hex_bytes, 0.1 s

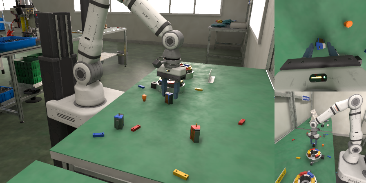R 139 350 909, 0 100 0, -74 0 68, 48. Base. Camera 389, 0 35 94, 100 -1 0

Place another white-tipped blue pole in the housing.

7FE7FC803800800800EDC800800800
